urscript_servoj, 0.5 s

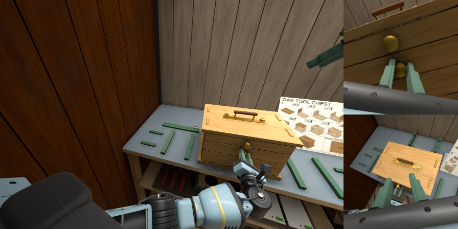R joints 118 12 -47 45 78 -89 -15, 663 -104 533, 46 52 -72, 75 -67 0, 34. L joints 57 -11 -58 55 -61 -67 61, 657 -18 140, 97 26 1, 23 -83 -50, 23. Torso joints 491. Base. Head 30 31. Camera 126 45 599, 74 44 -51, 51 -86 0
servoj([2.0518, 0.2119, -0.8228, 0.7842, 1.3545, -1.5537, -0.2608]) # right
rq_move(176) # right
servoj([0.9888, -0.1935, -1.0066, 0.9681, -1.0591, -1.1748, 1.0588]) # left
rq_move(201) # left
set_torso([0.491])
set_base([0.000, 0.000, 0.0000])
set_head([0.5320, 0.5371])

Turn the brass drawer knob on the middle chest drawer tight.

servoj([1.0352, -0.1743, -1.0894, 0.9528, -0.9756, -1.2182, 0.2992]) # left
rq_move(254) # left
set_base([0.000, 0.000, 0.0001])
set_head([0.5300, 0.5376])
